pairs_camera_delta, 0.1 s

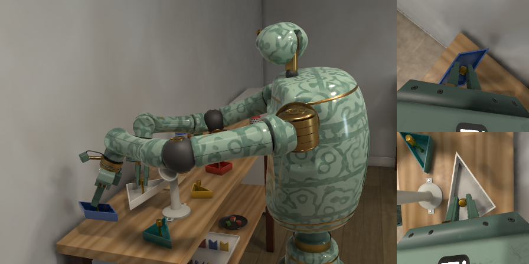R -201 179 1555, -3 99 -14, -98 0 20, 17. L -324 217 1381, -40 89 23, -9 -29 95, 17. Base. Camera 709, -7 -95 -29

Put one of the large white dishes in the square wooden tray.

R: position x=+9 y=-31 z=+8 rotation rx=+0.3 ry=+4.3 rz=+1.3 grip=-17 | L: position x=+4 y=-41 z=-17 rotation rx=+0.2 ry=+3.4 rz=+1.0 grip=-16 | base forward=+0 left=+0 turn_left=+0.0
